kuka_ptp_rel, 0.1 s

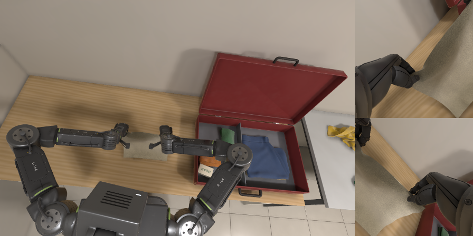R joints 102 42 -115 127 43 -66 91, 480 -93 1021, 7 1 -100, 98 17 7, 0, tips 13 32 105, 19 43 106, 1 41 106, -11 38 103, -23 40 92. L joints 95 45 -114 126 37 -65 89, 480 107 990, 7 -1 -100, -98 18 -7, 0, tips 16 -39 102, 13 -51 105, 3 -48 105, -11 -44 102, -23 -45 92. Torso joints 787. Base. Camera 112 -88 1965, 45 -7 -89, 7 -99 12

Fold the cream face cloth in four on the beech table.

R: PTP_REL {A1 -0.75, A2 -0.53, A3 -0.08, A4 -1.94, A5 0.21, A6 1.14, A7 -0.86}
R: GRIP(0.4)
L: PTP_REL {A1 -0.62, A2 -0.50, A3 0.02, A4 -1.87, A5 0.31, A6 1.23, A7 -0.74}
